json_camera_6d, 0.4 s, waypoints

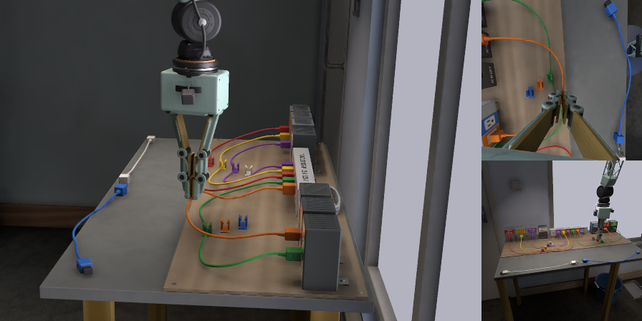R -97 55 1451, -3 96 27, -97 -10 23, 3. Base. Camera 1330, 3 -96 -27
{"arm": {"position": [-0.097, 0.055, 1.451], "rotation": [-0.252, 0.251, -0.935, -0.967, -0.096, 0.234], "gripper": 0.003}, "base": [0.000, 0.000, 0.000]}

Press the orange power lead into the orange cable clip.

{"arm": {"position": [-0.045, 0.061, 1.452], "rotation": [0.089, 0.265, -0.960, -0.996, -0.004, -0.093], "gripper": 0.000}, "base": [0.000, 0.000, 0.000]}
